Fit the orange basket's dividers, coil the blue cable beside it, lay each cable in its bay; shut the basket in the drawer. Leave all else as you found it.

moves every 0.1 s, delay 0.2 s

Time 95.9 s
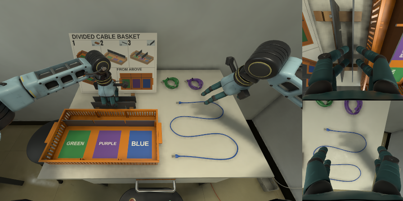C552 R566599335504594533598491516112t519434631i519566631m481566631r481434631e616567265 L451626347500600500501500400016t519516631i519484632m481484631r481516631e399564291 E500552

hold
hold
Lt500495500i500506500m500506500r500495500
hold
Lt500495500i500506500m500506500r500495500
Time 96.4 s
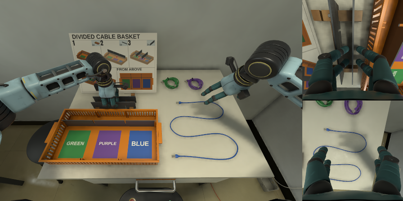C552 R566599335504594533598491516112t519434631i519566631m481566631r481434631e616567265 L451627347500600500501500400011t519514631i519486632m481487632r481515631e399564291 E500552

Lt500495500i500506500m500506500r500494500
Lt500495500i500506500m500506500r500495500
Lt500495500i500506500r500495500
Lt500499499i500503499m500503499r500498499
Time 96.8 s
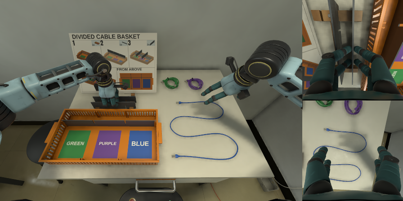C552 R566599335504594533598491516112t519434631i519566631m481566631r481434631e616567265 L451627347500600500501500400001t519509631i519492632m481492632r481509631e399564291 E500552

Lt500490495i500517491m500517491r500484492
L499497499t500480488i500530479m500530479r500471481
L499490499t500474483i500537470m500537470r500463472
L500482499t500475484i500536472m500536472r500464473
L500476499
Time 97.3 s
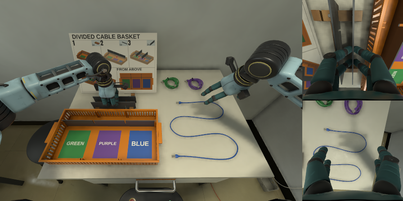C552 R566599335504594533598491516112t519434631i519566631m481566631r481434631e616567264 L451626346500600500501500400000t519507630i519495631m481495631r481507631e399564290 E500552

L500468499t500476485
L500458499i500535472
L498454496500496500500
L495459489500489500500
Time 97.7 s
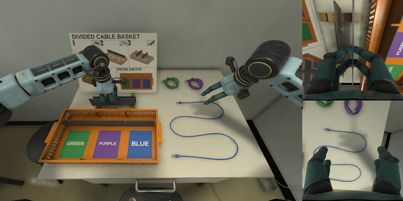C552 R566599335504594533598491516112t519434631i519566631m481566631r481434631e616567265 L451615347500600501501501400000t519507630i519495631m481495631r481507631e398560291 E500552

L491471481500480499500
L487485473500470499500
L485495468500463499500
L484500465501460499500e474497475
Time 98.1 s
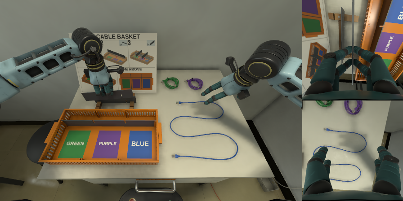C552 R566599335503594533598491516112t519434631i519566631m481566631r481434631e616567265 L448604341501600502522501402000t519507630i519495631m481495631r481507631e393556287 E500552

L484502464501459499500
L484502463500459498500
L484502463500459498500
L484502463500459499500
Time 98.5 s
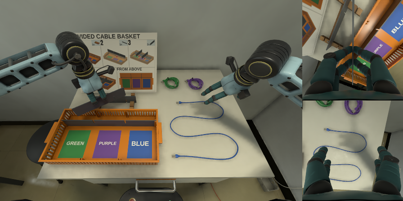C552 R566598335503594533598491516112t519434631i519566631m481566631r481434631e616567265 L443603329501600504566502425000t519507630i519495631m481495631r481507631e384555278 E500552

L484502464500459499500
L484502464500459499500
L485504466500462499500
L487507470500466499500
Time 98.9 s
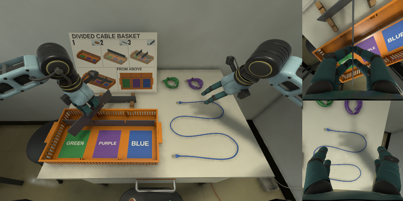C552 R566598335503594533598491516112t519434631i519566631m481566631r481434631e617567265 L438604318501600505592502460000t519507630i519495631m481495631r481507631e377554267 E500552

L490511477500474499500
L494514486
L498513494
hold
